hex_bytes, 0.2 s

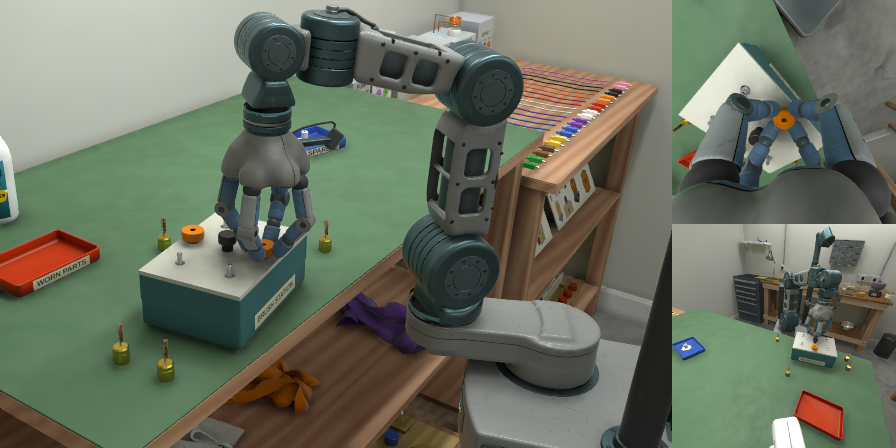R -70 487 935, -1 100 0, -29 0 -96, 22, tips 0 -20 157, 20 0 157, 0 21 157, -21 0 157. Base. Camera 1653, 2 44 90, 100 -5 0

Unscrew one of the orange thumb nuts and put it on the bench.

8008008007F28042B3F45800800800800800800800800800800800800800800800
